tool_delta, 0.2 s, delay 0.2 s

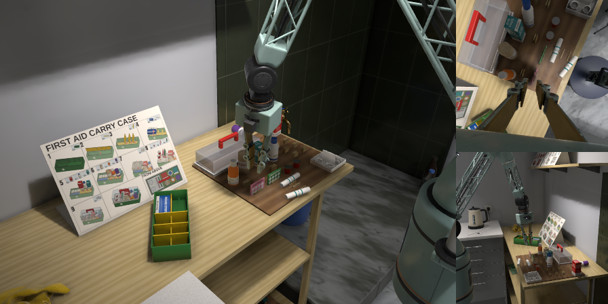R 91 708 1080, 0 99 16, 83 8 -55, 25. Camera 847, 0 52 85, 100 0 0

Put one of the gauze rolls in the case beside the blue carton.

R573561529496510523500
